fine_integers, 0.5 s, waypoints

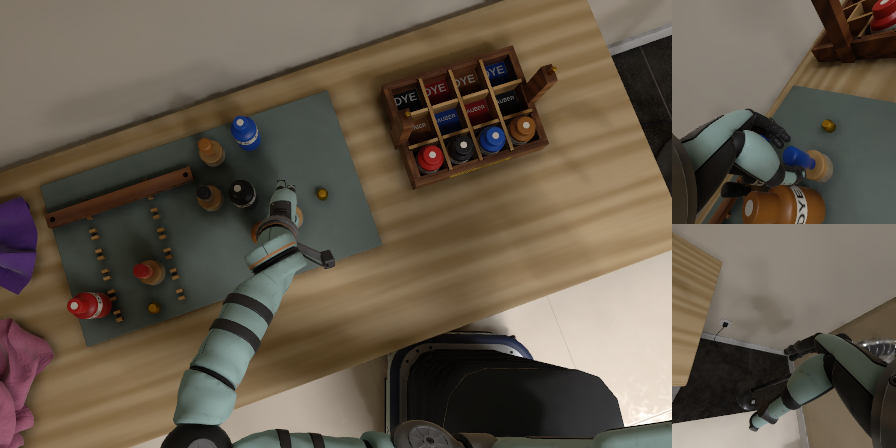R 418 -404 1052, 0 0 -100, 96 -30 0, 81, tips 13 -10 103, 18 89 104, 3 90 105. L 470 438 895, 0 0 -100, -100 -7 0, 38, tips 13 -14 104, 18 -64 105, 3 -65 105. Base. Camera 315 356 1978, 12 0 -99, 1 -100 0
41838,-40425,105238,-25262,-18624,5,8060,1262,-1035,10330,1783,8899,10428,339,8963,10528,46966,43843,89549,-22985,21364,-40,3784,1285,-1417,10420,1760,-6448,10546,322,-6474,10495,0,0,0

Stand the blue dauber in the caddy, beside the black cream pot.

41842,-40412,105244,-25252,-18618,-3,8060,1258,-1031,10331,1785,8896,10429,337,8961,10529,46902,43865,87461,-22988,21357,-35,2896,1287,-1896,10396,1756,-6019,10512,325,-6180,10504,17,-3,-2
